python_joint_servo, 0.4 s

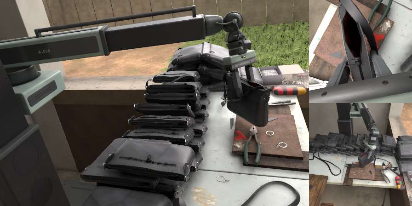R joints 76 332 -16 -82 -115, 200 -876 171, -24 -20 -95, -65 76 1, 45. Torso joints 655. Camera -729 -875 625, 83 33 -45, 29 -94 -15
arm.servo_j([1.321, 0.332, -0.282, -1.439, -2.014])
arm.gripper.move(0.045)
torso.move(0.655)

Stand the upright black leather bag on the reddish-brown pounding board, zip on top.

arm.servo_j([1.345, 0.349, -0.231, -1.357, -2.314])
arm.gripper.move(0.035)
